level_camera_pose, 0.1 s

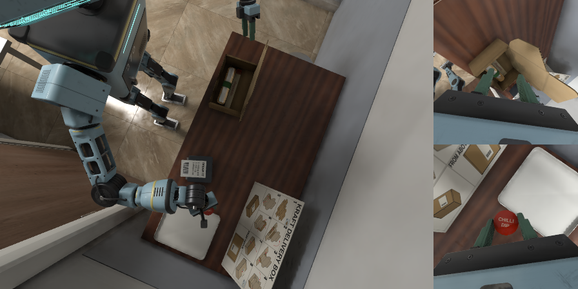R -33 1009 -192, 19 90 -39, -90 -1 -44, 49. L 139 928 549, 13 77 -63, 38 -62 -68, 50. Base. Camera 1127, 0 100 9, 100 0 0
R492752202519590461410499456049 L535732387513577437538438432050 B500500500

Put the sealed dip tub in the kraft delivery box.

R496751216523590464416500445045 L537726387506573432559442443050
